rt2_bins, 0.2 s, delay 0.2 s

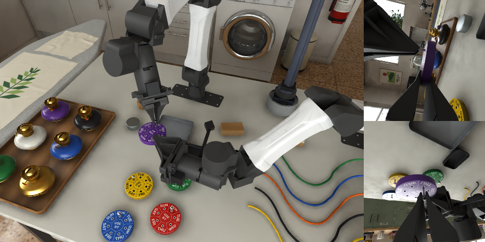R 349 -312 128, 35 37 -86, -71 71 2, 6. L 385 -288 100, -1 -100 0, -1 0 -100, 11. Camera 743 -61 604, -64 -28 -72, -40 92 0

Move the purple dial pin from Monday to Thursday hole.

0 128 128 127 128 128 128 255 128 128 129 127 128 128 250
